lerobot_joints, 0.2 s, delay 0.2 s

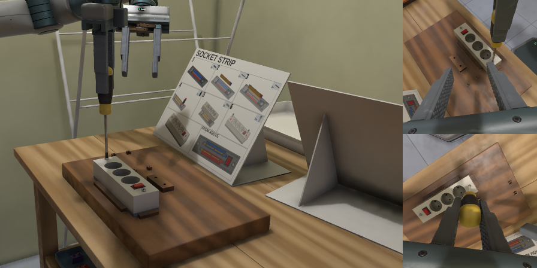R joints 137 16 -123 106 -47 67 99, 516 -42 247, 0 0 -100, 53 85 0, 29. L joints 94 28 -74 82 125 -84 -55, 613 18 263, -26 -61 -75, -92 39 0, 56. Torso joints 606. Base. Camera 276 -952 463, 44 84 -32, 89 -45 5
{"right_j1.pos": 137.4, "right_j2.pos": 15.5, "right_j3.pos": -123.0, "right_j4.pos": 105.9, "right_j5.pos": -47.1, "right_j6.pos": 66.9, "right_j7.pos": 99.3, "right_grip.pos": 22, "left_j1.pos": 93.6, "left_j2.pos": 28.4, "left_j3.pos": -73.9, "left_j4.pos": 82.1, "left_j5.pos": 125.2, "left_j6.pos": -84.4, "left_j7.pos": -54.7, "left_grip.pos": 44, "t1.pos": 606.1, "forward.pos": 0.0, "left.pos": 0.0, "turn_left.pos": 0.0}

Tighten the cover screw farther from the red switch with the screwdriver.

{"right_j1.pos": 138.9, "right_j2.pos": 14.8, "right_j3.pos": -124.4, "right_j4.pos": 105.6, "right_j5.pos": -45.4, "right_j6.pos": 66.3, "right_j7.pos": 107.9, "right_grip.pos": 15, "left_j1.pos": 93.6, "left_j2.pos": 28.4, "left_j3.pos": -73.9, "left_j4.pos": 82.0, "left_j5.pos": 125.2, "left_j6.pos": -84.5, "left_j7.pos": -54.7, "left_grip.pos": 44, "t1.pos": 605.9, "forward.pos": 0.0, "left.pos": 0.1, "turn_left.pos": 0.0}
